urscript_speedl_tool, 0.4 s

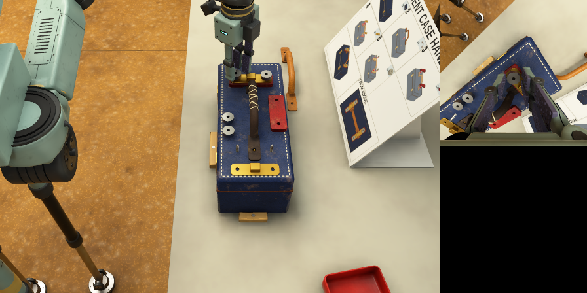R 27 665 749, 0 100 0, 62 0 78, 30. Base. Camera 1639, -1 78 62, 100 1 0

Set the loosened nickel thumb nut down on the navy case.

speedl(in_tool([0.001, 0.001, 0.002, 0.00, 0.00, 1.95]), a=5)
rq_move(192)
set_base([0.000, 0.000, 0.000])
